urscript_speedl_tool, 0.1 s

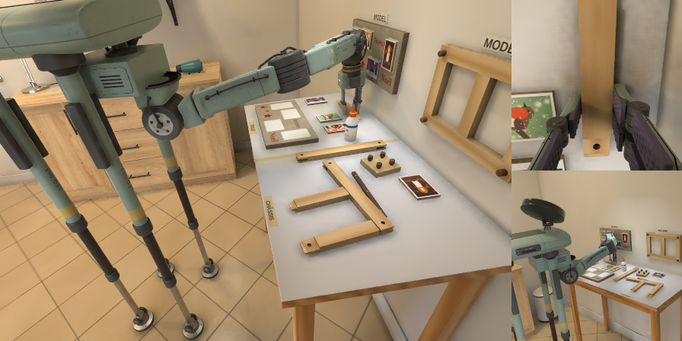R 324 455 1002, 7 100 1, 100 -7 6, 31. Base. Camera 478, -6 58 81, 99 10 0

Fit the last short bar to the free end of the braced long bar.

speedl(in_tool([0.003, -0.007, -0.049, 0.00, 0.00, 0.00]), a=5)
rq_move(253)
set_base([0.000, 0.000, 0.00])
